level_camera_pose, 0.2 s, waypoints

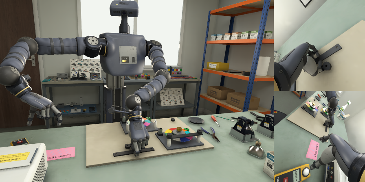R -369 310 651, 0 100 0, 99 0 14, 96, tips 15 -12 123, 23 105 125, 6 104 125, -10 40 66, -21 39 59. L 6 437 646, 0 100 0, -28 0 96, 9, tips 18 -30 107, 18 -62 108, 6 -45 62, -10 -42 56, -22 -42 51. Base. Camera 444, 1 24 97, 100 -3 0
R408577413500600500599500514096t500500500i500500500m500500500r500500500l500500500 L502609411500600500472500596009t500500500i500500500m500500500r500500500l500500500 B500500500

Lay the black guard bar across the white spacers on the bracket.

R408577413500600500599500514092t500508501i500492501m500492500 L501608411500600500472500596000t500494497i501508496
